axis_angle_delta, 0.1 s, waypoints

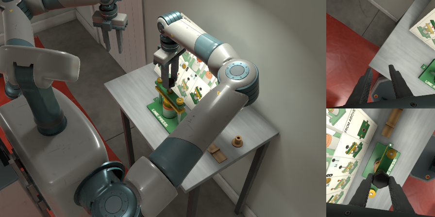R 540 152 196, 0 0 -100, -98 -20 0, 41. L 492 458 188, 0 0 -100, 61 -79 0, 43. Base. Camera -43 -534 1078, 41 51 -76, 77 -63 -1

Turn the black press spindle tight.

right position: 0.1 -0.1 0.1; rotation: -0.11 0.06 0.99 0.8; gripper: 5.4
left position: 0.0 0.0 0.1; rotation: -0.03 -0.11 -0.99 0.4
base: 0.0 0.0 0.0
